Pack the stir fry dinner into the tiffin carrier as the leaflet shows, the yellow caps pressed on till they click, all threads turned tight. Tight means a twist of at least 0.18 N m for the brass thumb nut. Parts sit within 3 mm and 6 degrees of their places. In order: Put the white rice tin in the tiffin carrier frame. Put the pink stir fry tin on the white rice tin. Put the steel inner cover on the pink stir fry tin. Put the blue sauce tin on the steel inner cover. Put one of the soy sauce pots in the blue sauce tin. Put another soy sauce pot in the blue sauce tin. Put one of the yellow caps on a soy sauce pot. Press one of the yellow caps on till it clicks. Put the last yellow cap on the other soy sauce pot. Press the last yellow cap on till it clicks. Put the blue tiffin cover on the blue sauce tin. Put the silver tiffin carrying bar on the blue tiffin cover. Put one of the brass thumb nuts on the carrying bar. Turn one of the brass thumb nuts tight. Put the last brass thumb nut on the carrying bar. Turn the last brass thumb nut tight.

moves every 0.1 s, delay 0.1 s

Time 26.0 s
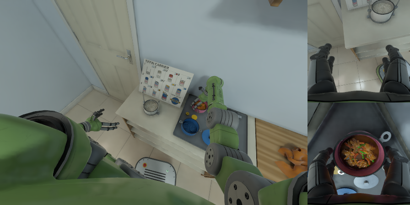C556 R598681366500600500594500535126t518429646i518571647m482571647r482430647e574601295 L425657324539568562577513438126t518574647i518426647m482426647r482574647e467628247

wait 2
Rt500503500i500498500m500498500r500501499
Rt500505500i500495500m500496500r500504499
Rt500505500m500496500
Rt500504500i500496500m500496500r500505500
Ri500496500m500496500r500505500
Rt500502500i500496500m500501500r500506500
Rt500502500i500501500r500501500
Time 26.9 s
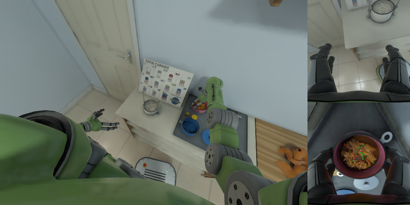C556 R599681366500600500594500535113t518436646i518565646m482567647r482436646e574602295 L425657324539568562577513438126t518574647i518426647m482426647r482574647e466628247

Rt500499501i500498501m500498501r500503501
Rt500508502i500483503m500483503r500517503
Rt500519502i500468502m500468502r500532502
Rt500526501i500459500m500459500r500541499
Rr500541499
hold
R499499499500501500500
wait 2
R499485499
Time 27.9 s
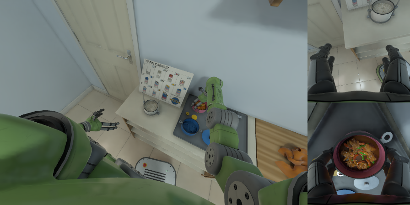C556 R599681366500600500594500535108t518438647i518563647m482564647r482438647e574602295 L425657324539568562577513438126t518574647i518426647m482426647r482574647e466628247

R498471498500499500500
R494466497500496500500
R486469491500493500500
R475474486500486500500
R465478482500480500500
